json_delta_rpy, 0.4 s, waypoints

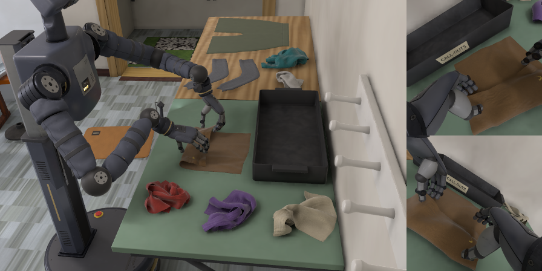R 501 -13 60, 19 18 -96, 98 6 21, 80, tips 15 -1 124, 21 94 125, 4 94 125, -13 95 122, -28 94 107. L 538 149 54, -30 -21 -93, -95 5 30, 36, tips 15 -22 124, 21 -72 125, 4 -73 125, -13 -73 122, -27 -75 110. Base. Camera 801 -1345 1019, -16 82 -55, 99 15 -6

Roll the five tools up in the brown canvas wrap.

{"right": {"position": {"x": -0.1, "y": 0.0, "z": 0.0}, "thumb": {"thumb_x": 0.1, "thumb_y": 0.0, "thumb_z": 0.0}, "index": {"index_x": 0.0, "index_y": 0.2, "index_z": 0.0}, "middle": {"middle_x": 0.1, "middle_y": 0.2, "middle_z": 0.0}, "ring": {"ring_x": 0.0, "ring_y": 0.2, "ring_z": 0.0}, "little": {"little_x": -0.3, "little_y": 2.1, "little_z": -0.3}}, "left": {"position": {"x": -2.8, "y": -2.3, "z": 4.4}, "rotation": {"roll": 0.0, "pitch": -6.6, "yaw": 0.0}, "grip": 0.52, "thumb": {"thumb_x": -0.1, "thumb_y": 8.1, "thumb_z": 0.0}, "index": {"index_x": 0.0, "index_y": -6.4, "index_z": 0.1}, "middle": {"middle_x": 0.0, "middle_y": -6.3, "middle_z": 0.0}, "ring": {"ring_x": 0.0, "ring_y": -6.0, "ring_z": 0.0}, "little": {"little_x": -0.1, "little_y": -6.5, "little_z": 0.1}}, "base": {"forward": -0.1, "left": 0.0, "turn_left": 0.0}}
